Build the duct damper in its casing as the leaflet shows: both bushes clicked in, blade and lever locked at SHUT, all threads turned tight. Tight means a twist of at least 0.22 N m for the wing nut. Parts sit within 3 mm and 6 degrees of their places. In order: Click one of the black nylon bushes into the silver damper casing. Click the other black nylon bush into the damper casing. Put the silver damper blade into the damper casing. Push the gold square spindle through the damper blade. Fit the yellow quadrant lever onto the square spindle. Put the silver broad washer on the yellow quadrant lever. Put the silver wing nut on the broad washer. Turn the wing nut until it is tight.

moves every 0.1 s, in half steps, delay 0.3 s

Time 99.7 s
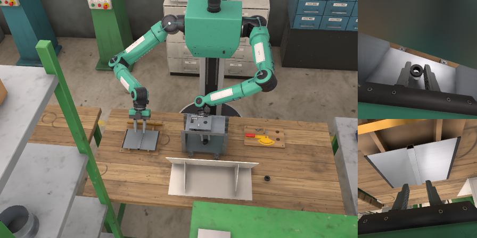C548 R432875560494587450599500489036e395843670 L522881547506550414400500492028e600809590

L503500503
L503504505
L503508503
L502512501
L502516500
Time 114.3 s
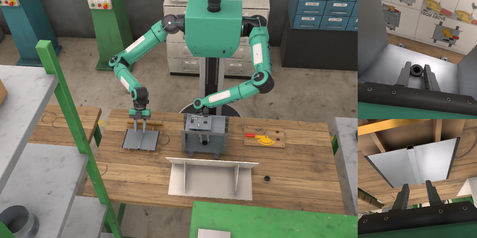C548 R432875560494586450599500489036e395843670 L522886548507545411400500492028e597813591

L500512502
L500504502
L501498504
L501492504
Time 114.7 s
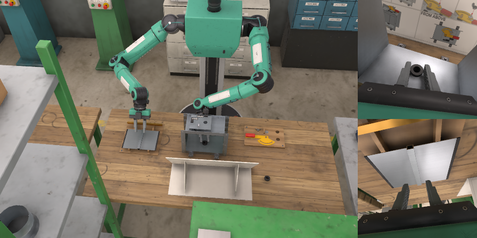C548 R432875560494586450599500489036e395843670 L522886548507545411400500492028e597813590

hold
hold
L500492502498500500512
hold
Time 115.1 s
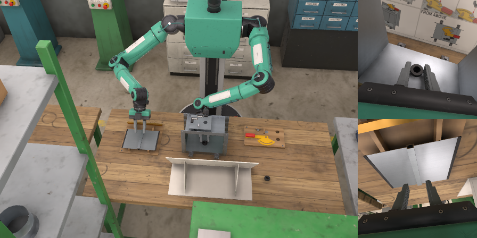C548 R432875560494587450599500489036e395843670 L522886548507547412400500492028e598812590

hold
hold
L502500501
hold
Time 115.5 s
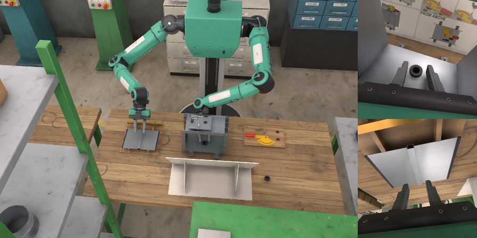C548 R432875560494586450599500489036e395843670 L521885548507547412400500492040e597812590

hold
hold
L502488518
L505480538
L522476557504502501500
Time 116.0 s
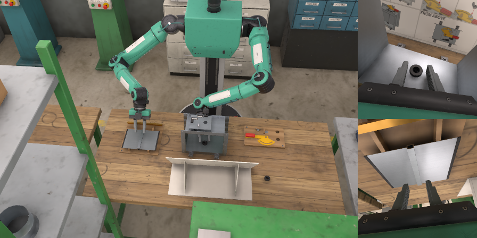C548 R432875560494587450599500489036e395843670 L522885548507547412400500492040e597812590

L542478566508504500500e540478497
L569484566510506500500
L590492561512506497506
L606498549514506499500e599474509
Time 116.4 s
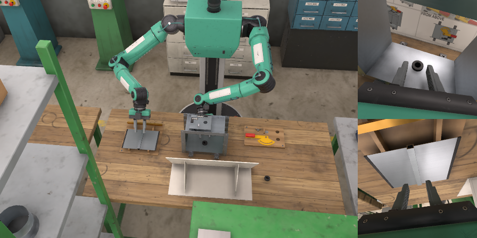C548 R432875560494587450599500489036e395843670 L524881557506548413400500494040e602809590

L612502537516508498500
L613502516516508498500
L612504496514506497500e623464534
L605500467514506499500e613456541
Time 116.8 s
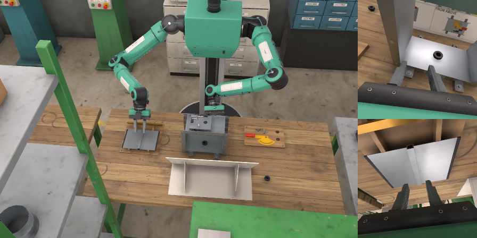C548 R432875560494587450599500489036e395843670 L543880568502556417400501499046e623803592

L591500443516508498500e599452544
Re505506495 L580498423516508498500e587470545
L566494414514508499500e572488543
L558494406514506499500e555496534
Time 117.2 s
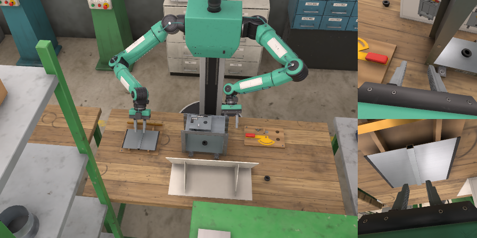C548 R432875560494587450599500489036e395842670 L565880565498565424400502505046e647795600

L551492404514506499500e532496521
L548492400514508499500
L546492401514508499500
L544490399514508497500
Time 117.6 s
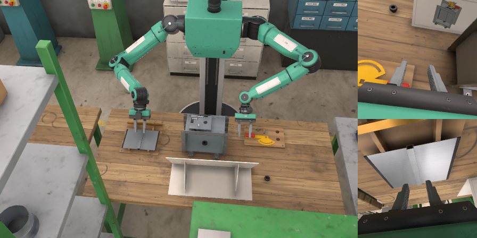C548 R432875560494586450599500489036e395843670 L579880546495573432401503510046e659793607

L542492400514508497500e475498483
L542492400514508499500
L540496402514508499500
L538496409512508499500
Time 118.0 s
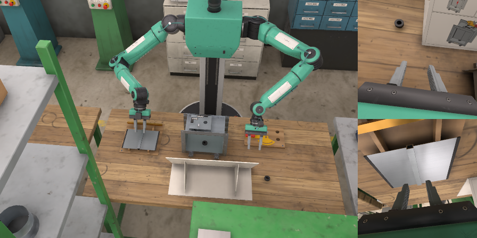C548 R432875560494587450599500489036e395843670 L589878524492580440401503516046e657790606

L532500420514508499500
L526506436514508499500
L516510455512508497500
L510512475510506498500
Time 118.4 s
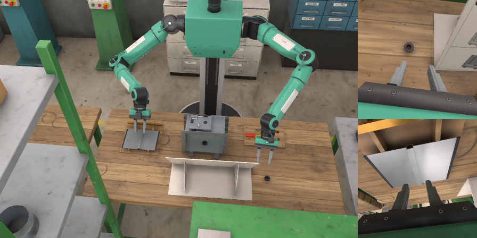C548 R432875560494587450599500489036e395843670 L597878503489586449403501522046e648793601

L506510490508504498500
L502506500
hold
L501498504500500500500
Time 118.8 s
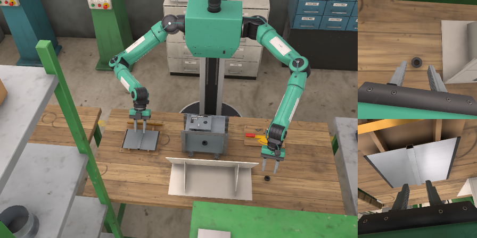C548 R432875560494587450599500489036e395843670 L600880494488590458404500527046e642799598

hold
hold
L500498502
hold
L500502500
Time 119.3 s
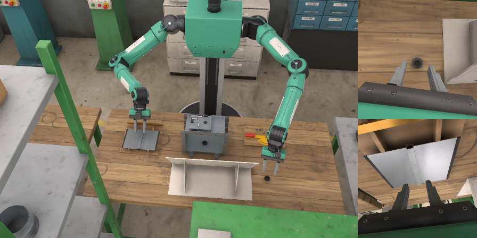C548 R432875560494587450599500489036e395843670 L601881494488590459404500528046e641799597

L497510497
L494520493
L493530489
L496534491
L497530495
L500520498
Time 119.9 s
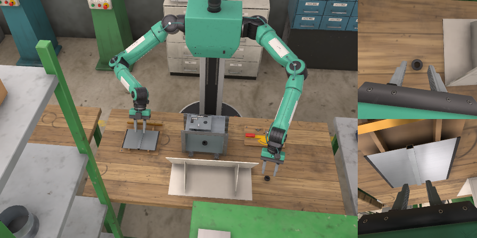C548 R432875560494587450599500489036e395843670 L600884492488591459404500528046e638803596

L500512502
hold
hold
L500498502500500500480
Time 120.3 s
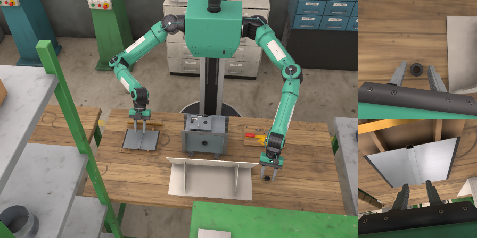C548 R432875560494587450599500489036e395843670 L599890490488591459404500528046e635807595

hold
hold
hold
hold
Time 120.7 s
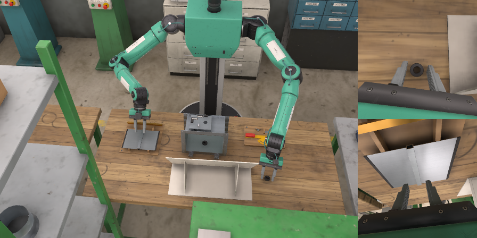C548 R432875560494587450599500489036e395843670 L599891490488591459404500528029e634807595

hold
hold
hold
L499498504
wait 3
L499480504500500500490
L496462509
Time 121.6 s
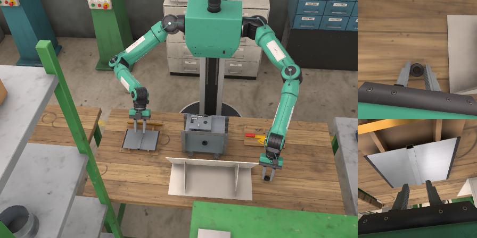C548 R432875560494587450599500489036e395843670 L599891491488591459404500528029e634807595

L486446526
L474442545
L463442562
L454446573e526438512
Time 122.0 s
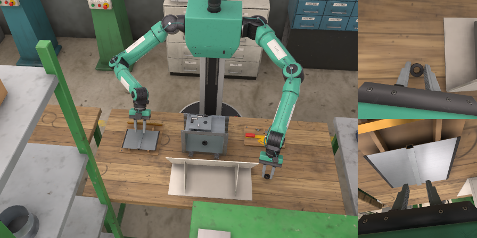C548 R432875560494587450599500489036e395843670 L597885493488590459404500528029e638802596

L447448578
L444448577
L442448577
L443448573
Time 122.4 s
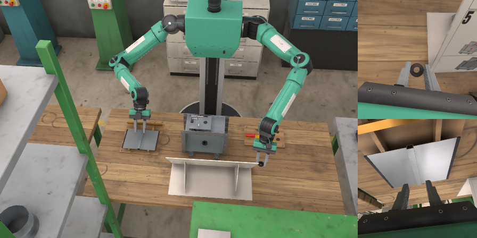C548 R432875560494587450599500489036e395843670 L588873507488590459404500528029e645788599

L440444570
L440442568
L437440564e480456501
L434442561
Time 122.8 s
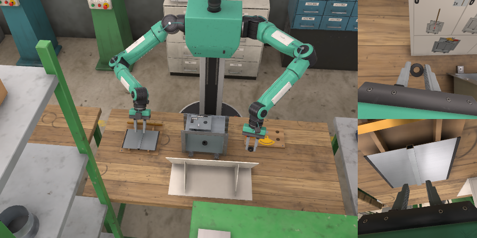C548 R432875560494587450599500489036e395843670 L575862522488590459404500528029e647779602

L431444555
L427444554
L421450550
L416454547e440466488
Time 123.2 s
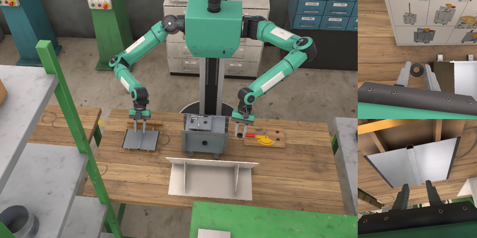C548 R432875560494587450599500489036e395843670 L561850534488590459404500528029e643769602

L414462543
L411466540
L414474535
L423482531
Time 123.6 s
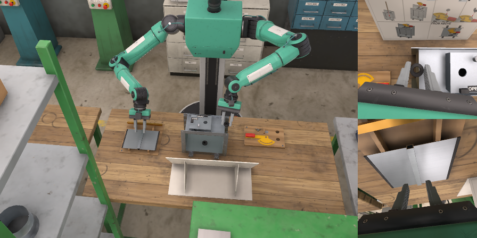C548 R432875560494587450599500489036e395843670 L543840544488591459404500528029e632762600

L440490523
L455496517e453494493
L472502513
L485504508
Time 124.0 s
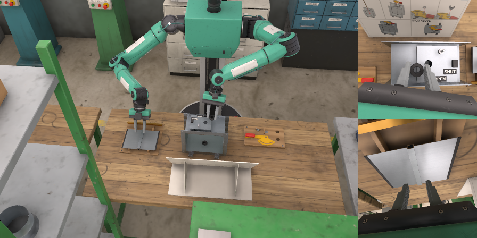C548 R432875560494587450599500489036e395843670 L526837550488591459404500528029e618760598

L497504503
L500500502
hold
hold
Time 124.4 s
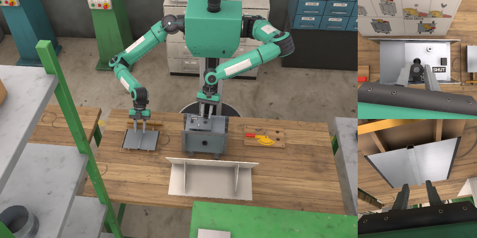C548 R432875560494587450599500489036e395843670 L522837551488591459404500528029e614759597

L501502494
L500506484
L499510480
L498514484
L500516492
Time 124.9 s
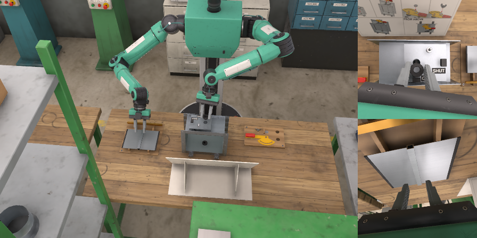C548 R432875560494586450599500489036e395843670 L521838550488591460404500528029e613760597

L502516501
L503514503
L501514504
hold
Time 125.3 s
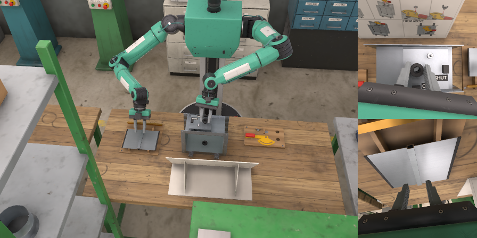C548 R432875560494587450599500489036e395843670 L521841547488591459404500528029e612762596

hold
L503510503
L502516501
L502522501
L502528501
hold
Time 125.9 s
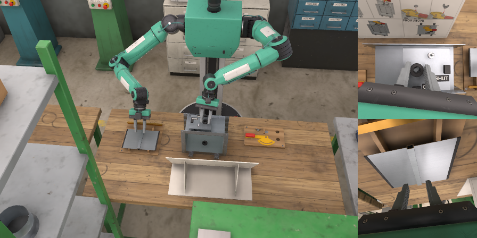C548 R432875560494586450599500489036e395843670 L521843547488590459404500528029e612763595

hold
hold
L501514504
L501504504
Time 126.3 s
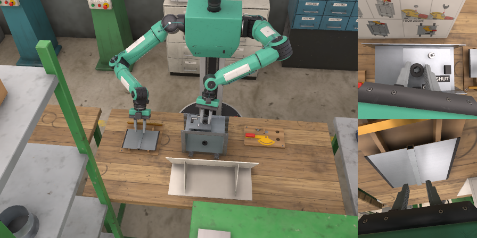C548 R432875560494586450599500489036e395843670 L521843547487590458404499528029e612764595

L501498504
L501492504
hold
hold
L501492504500500500511
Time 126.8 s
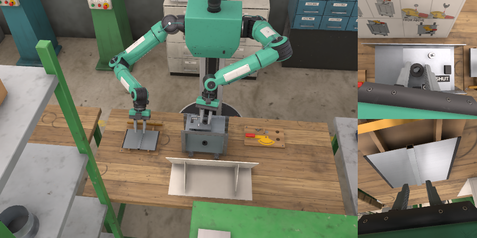C548 R432875560494587450599500489036e395843670 L521843547488591459404500528029e612764595

hold
hold
hold
hold
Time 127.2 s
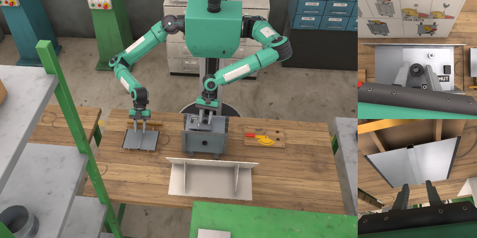C548 R432875560494587450599500489036e395843670 L521842547488591460404500528040e612763595

hold
hold
hold
hold
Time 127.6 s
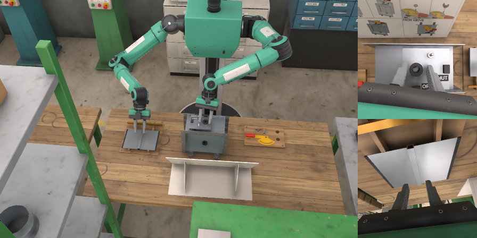C548 R432875560494587450599500489036e395843670 L521842547488591460404500528040e612763595

hold
L504498501
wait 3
R501508498 L509482510
R501520494 L518468516
R502534489 L546468514
